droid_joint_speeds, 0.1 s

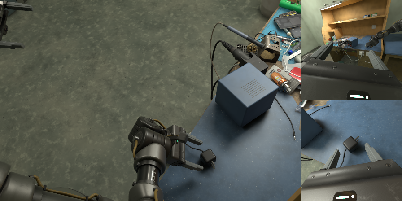R joints 26 48 -52 94 -26 -87 -50, 515 -501 792, 37 -67 -64, -88 -48 0, 78. L joints 27 39 -29 131 -36 -11 -138, 475 71 1114, 42 -90 -7, -85 -37 -38, 110. Torso joints 786. Camera 139 -656 1654, 45 38 -81, 55 -83 -9

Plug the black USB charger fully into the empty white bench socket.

[-0.02, -0.42, 0.46, -0.40, 0.08, -0.42, -0.07, 0.29, 0.00, 0.00, 0.00, 0.00, 0.00, 0.00, 0.00, 0.00, 0.000]
